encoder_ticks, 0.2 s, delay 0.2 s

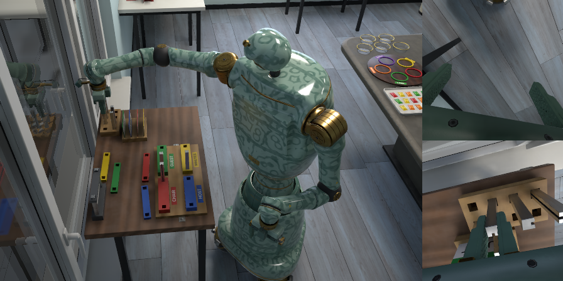R joints 76 74 -62 62 118 -109 -124, 467 -630 886, 0 0 -100, -57 -82 0, 13. L joints -3 9 -8 124 60 -139 76, 317 233 685, 0 0 -100, -18 98 0, 110. Torso joints 257. Base. Camera 1097 776 2029, -50 -55 -67, -75 66 2
2909,2892,1339,2758,3385,807,642,13,2010,2153,1962,3463,2735,464,2908,110,257,0,0,2048

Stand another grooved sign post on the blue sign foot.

2933,2895,1346,2760,3399,763,663,0,2010,2153,1962,3464,2735,465,2908,110,257,0,0,2048
